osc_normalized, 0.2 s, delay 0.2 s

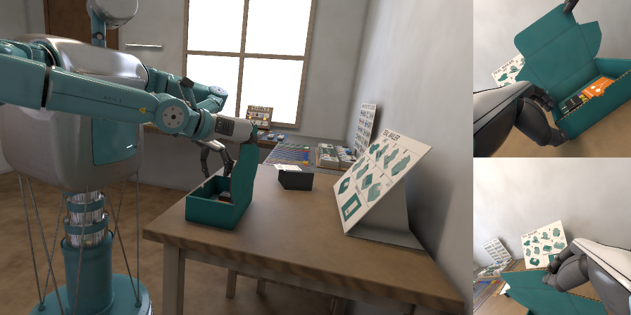R 581 -84 1044, 0 93 -37, 100 0 1, 0, tips 15 38 124, 20 50 125, 6 51 125. L 453 99 880, 23 -18 -96, -97 0 -23, 51, tips 15 -14 124, 21 -80 125, 4 -80 125. Base. Camera 746 -730 1152, -26 94 -23, 96 28 8

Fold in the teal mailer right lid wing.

[-0.032, 0.002, -0.005, 0.001, -0.220, 0.004, 1.00, 0.000, 0.000, 0.000, 0.000, 0.000, 0.000, 0.000, 0.000, 0.000, 0.000, 0.000, 0.000, 0.000, 0.000, 0.000, -0.13, 0.000, 0.000, 0.000, 0.000, 0.000, 0.000, 0.000, 0.000, 0.000, 0.000, 0.000, 0.000]
